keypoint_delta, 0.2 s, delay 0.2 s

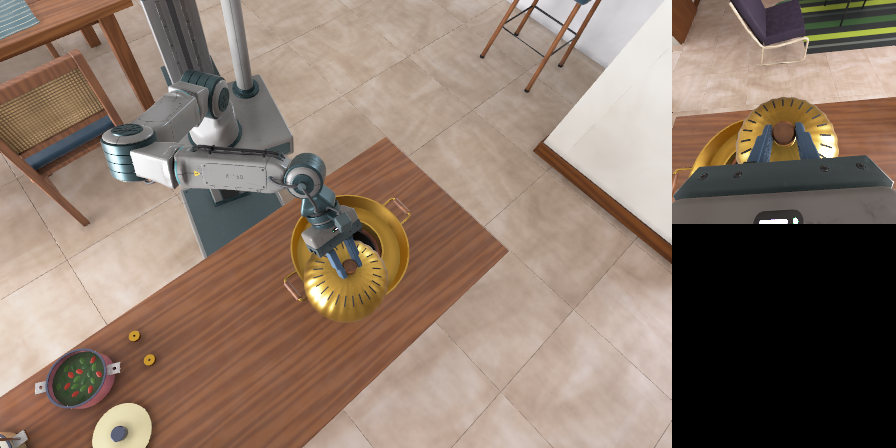R 85 792 296, 43 74 -52, -77 -1 -64, 31. Base. Camera 1143, 6 89 45, 100 -7 0

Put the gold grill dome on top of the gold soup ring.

R513530591493499493508500506 B500500500
